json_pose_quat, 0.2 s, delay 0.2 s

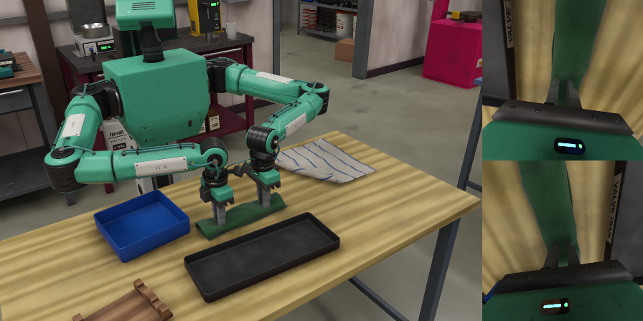R 605 -67 34, 0 0 -100, 100 -3 0, 16. L 610 83 34, 1 0 -100, -100 4 0, 16. Base. Camera 1462 -489 736, -76 44 -48, 53 85 -4
{"right": {"position": [0.605, -0.067, 0.034], "rotation": [0.000, -0.717, -0.697, -0.003], "gripper": 0.016}, "left": {"position": [0.610, 0.083, 0.034], "rotation": [0.002, -0.693, 0.721, -0.001], "gripper": 0.016}, "base": [0.000, 0.000, 0.000]}

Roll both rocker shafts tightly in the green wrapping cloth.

{"right": {"position": [0.581, -0.067, 0.044], "rotation": [-0.001, -0.717, -0.697, -0.003]}, "left": {"position": [0.587, 0.084, 0.044], "rotation": [0.003, -0.693, 0.721, -0.001], "gripper": 0.015}}
